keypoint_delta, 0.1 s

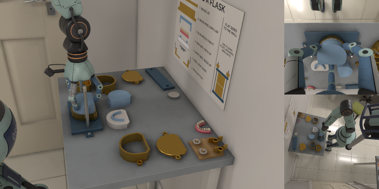R -185 534 820, 0 100 0, 24 0 97, 67, tips 0 -41 146, 36 20 146, -37 21 147. Base. Camera 605, 1 53 85, 100 -3 0

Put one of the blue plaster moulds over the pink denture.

R500505500504499515497499485t500513497i483494496m517489495
